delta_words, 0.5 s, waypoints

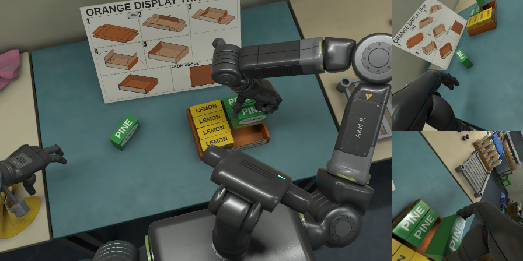R 155 1017 462, -7 95 -29, 95 15 27, 88, tips 15 -4 125, 23 100 126, 6 98 126, -10 43 56, -22 41 51. L -365 1022 286, 0 100 -1, -59 0 -81, 88, tips 15 5 125, 24 -98 126, 6 -98 125, -10 -40 66, -22 -39 60. Base. Camera 1939, 1 93 37, 100 -1 0

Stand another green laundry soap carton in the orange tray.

R down 35 tipaway 0 close 15t500514502i499493502m499494500r500500499l501499501 L right 38 away 34 ccw 1 open 4t500502500i500498500m500498500r500500500l501500500 B500500500
